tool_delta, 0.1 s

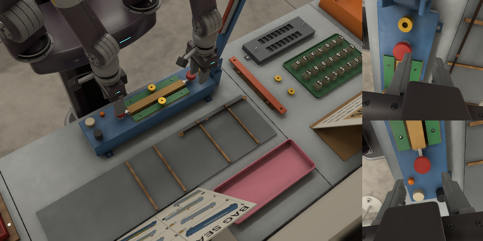R -158 828 550, 0 100 0, 56 0 -83, 60. L 96 850 678, -1 100 0, 57 1 -82, 36. Base. Camera 973, 4 86 51, 100 -5 0

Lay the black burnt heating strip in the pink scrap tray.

R466501471501500500500 L502552514 B500500500
